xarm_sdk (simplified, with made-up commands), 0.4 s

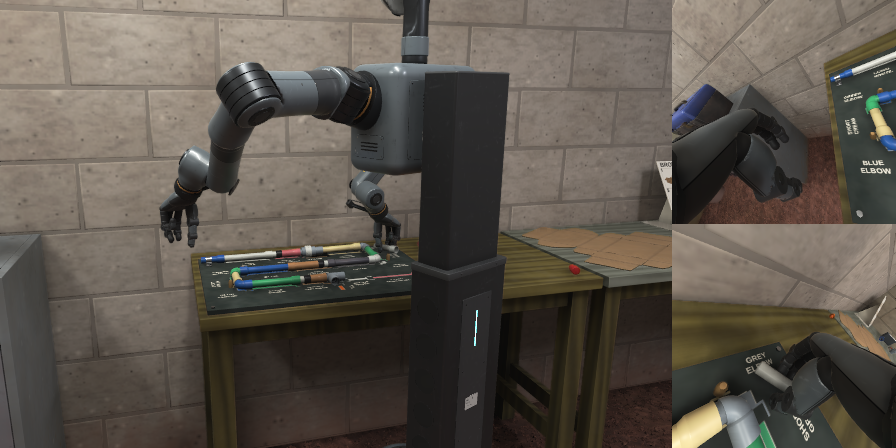R 425 -280 29, 0 0 -100, 15 -99 0, 28, tips 17 23 123, 26 69 124, 6 67 124, -13 40 66. L 385 455 184, 0 1 -100, -99 -14 0, 56, tips 16 -11 123, 27 -83 124, 6 -83 124, -13 -40 67. Base. Camera -918 1021 543, 76 -61 -23, -63 -78 0
right.set_servo_cartesian([425.0, -280.1, 28.5, 179.8, -0.2, 8.8])
right.set_gripper_position(249)
right.move_thumb(16.9, 23.3, 123.5)
right.move_index(25.5, 69.1, 124.2)
right.move_middle(5.6, 66.8, 124.5)
right.move_ring(-13.1, 40.5, 66.3)
left.set_servo_cartesian([385.2, 455.5, 184.1, -180.0, 0.7, -82.0])
left.set_gripper_position(496)
left.move_thumb(16.4, -10.8, 123.1)
left.move_index(26.9, -83.3, 124.2)
left.move_middle(5.6, -83.4, 124.3)
left.move_ring(-13.1, -40.1, 66.7)
base.move(0.0, 0.0, 0.0)

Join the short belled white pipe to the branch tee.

right.set_servo_cartesian([425.2, -280.1, 28.8, 179.8, -0.2, 8.8])
right.set_gripper_position(141)
right.move_thumb(16.9, 29.5, 123.5)
right.move_index(25.4, 63.6, 124.2)
right.move_middle(5.6, 58.7, 124.5)
right.move_ring(-13.3, 40.4, 66.0)
left.set_servo_cartesian([385.3, 455.4, 184.1, -180.0, 0.7, -82.1])
left.set_gripper_position(499)
left.move_thumb(16.3, -10.7, 123.1)
left.move_index(27.3, -83.3, 124.3)
left.move_middle(5.6, -83.7, 124.3)
left.move_ring(-13.1, -40.1, 66.8)
